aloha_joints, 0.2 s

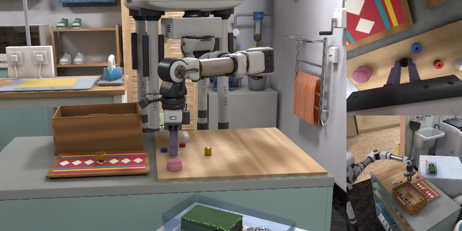R joints -21 96 90 91 84 90 36, 738 -236 24, -1 0 -100, -96 29 0, 18. Torso joints 560. Base. Camera 1835 -526 390, -94 25 -23, 26 97 -2
[-0.361, 1.672, 1.564, 1.596, 1.464, 1.575, 0.631, 0.17, 0.560, 0.000, 0.000, 0.000]

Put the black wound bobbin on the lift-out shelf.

[-0.360, 1.694, 1.543, 1.591, 1.441, 1.596, 0.633, 0.00, 0.560, 0.000, 0.000, 0.000]
